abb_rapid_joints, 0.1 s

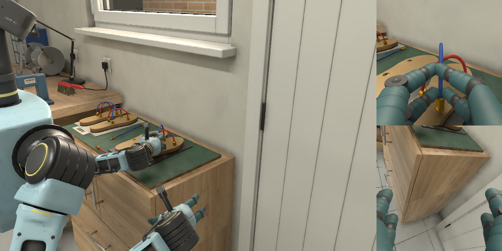R joints -40 17 34 141 -94 72 -172, 338 -235 70, 56 68 -48, 83 -41 38, 112, tips 19 -66 131, 19 66 131, -19 66 131, -19 -66 131. L joints 23 8 -49 96 -59 -91 166, 564 156 92, 79 60 -13, 61 -80 1, 0, tips 18 1 131, 19 -8 133, -19 -7 132, -19 11 132. Torso joints 626. Base. Camera -99 -772 599, 62 69 -37, 74 -67 -1
T_ROB_R: MoveAbsJ [-40.0,17.5,34.3,140.8,-93.7,72.2,-172.3], vmax, fine, tool0;
T_ROB_R: g_MoveTo 111.7;
T_ROB_R: Set_thumb [18.6,-65.9,131.1];
T_ROB_R: Set_index [18.6,65.7,131.2];
T_ROB_R: Set_middle [-18.6,65.7,131.2];
T_ROB_R: Set_ring [-18.6,-65.7,131.2];
T_ROB_L: MoveAbsJ [22.9,7.9,-48.9,95.8,-59.5,-90.5,166.1], vmax, fine, tool0;
T_ROB_L: g_MoveTo 0.0;
T_ROB_L: Set_thumb [18.4,0.7,130.6];
T_ROB_L: Set_index [18.6,-7.5,132.6];
T_ROB_L: Set_middle [-18.6,-7.3,132.2];
T_ROB_L: Set_ring [-18.6,11.0,131.8];
Set_torso [625.8];
Set_base [0.0,0.0,0.0];

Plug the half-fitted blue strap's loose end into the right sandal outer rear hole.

T_ROB_R: MoveAbsJ [-39.9,17.6,34.3,140.8,-93.7,72.2,-172.1], vmax, fine, tool0;
T_ROB_L: MoveAbsJ [22.9,7.7,-48.8,96.0,-58.9,-90.7,165.5], vmax, fine, tool0;
T_ROB_L: g_MoveTo 0.1;
T_ROB_L: Set_thumb [18.5,-34.8,99.2];
T_ROB_L: Set_index [18.6,41.5,79.1];
T_ROB_L: Set_middle [-18.6,41.5,78.8];
T_ROB_L: Set_ring [-18.6,-38.6,81.4];
